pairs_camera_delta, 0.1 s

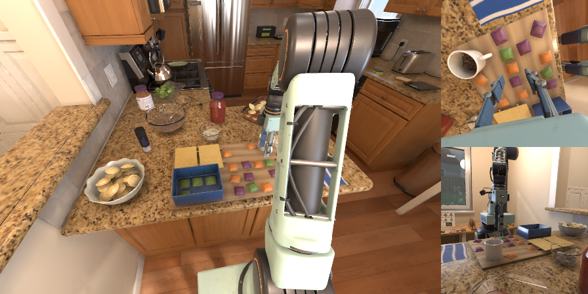R 194 4 737, 0 75 66, 7 66 -75, 56. Base. Camera 1553, 0 -73 -68

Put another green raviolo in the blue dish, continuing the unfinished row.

position x=+33 y=+9 z=+27 rotation rx=+1.5 ry=+0.4 rz=+0.3 | base forward=+0 left=+0 turn_left=+0.0
